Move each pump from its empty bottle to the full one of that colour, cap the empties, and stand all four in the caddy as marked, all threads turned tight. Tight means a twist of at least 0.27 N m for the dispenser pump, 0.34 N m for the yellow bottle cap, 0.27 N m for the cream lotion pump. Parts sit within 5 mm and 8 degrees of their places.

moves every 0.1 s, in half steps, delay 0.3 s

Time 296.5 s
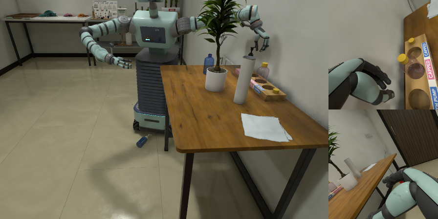C530 R448596550597521514514500401080t513493604i518586605m504586605e361568624 L631568544500600500429500571010t513472605i520450605m506450605e605537634

hold
R487508514500490515500
R474520528500480529500
R467528536500474539500
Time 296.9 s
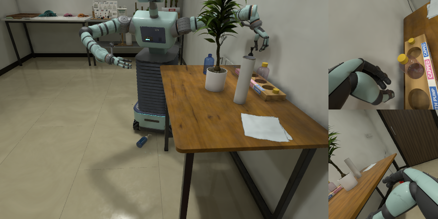C530 R448596550597521514514500401080t513493604i518586605m504586605e361568624 L631568544500600500429500571010t513472605i520450605m506450605e605537634

R462534540501470547500
R461536544502468549500
R461538544501468551500
R461538544501466551500
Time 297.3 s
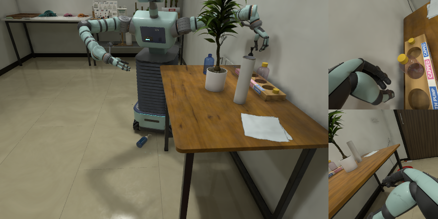C530 R441604557583546531531507405080t513493604i518586605m504586605e361553622 L631568544500600500429500571010t513472605i520450605m506450605e605537634

R463536543501466551500
R466534542500468548500
R468532538500472544500
R472528533500474539500
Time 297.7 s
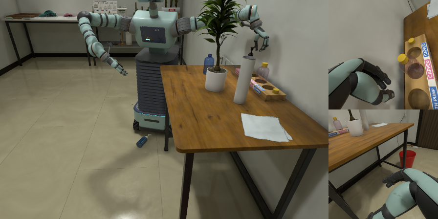C530 R432614567552571548548522415080t513493604i518586605m504586605e365540620 L631568544500600500429500571010t513472605i520450605m506450605e605537634

R479524528501478533500
R486512516500488520500
hold
R498498504
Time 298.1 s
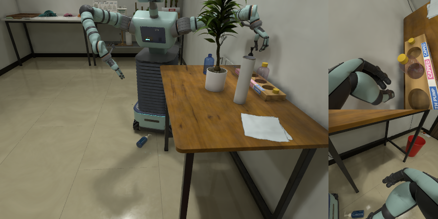C530 R425621574520581555554538425080t513493604i518586605m504586605e372532616 L631568544500600500429500571010t513472605i520450605m506450605e605537634

hold
hold
hold
R498496504
R497496503
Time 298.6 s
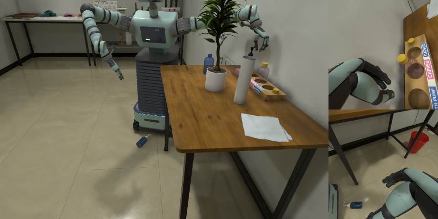C530 R424622575516582555554539426080t513493604i518586605m504586605e373531616 L631568544500600500429500571010t513472605i520450605m506450605e605537634

hold
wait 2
L492476503t500505500i500494500m500494500
L482458507500502500500t500511500i500489500m500489500
L456458515500512500500t500516500i500484500m500484500
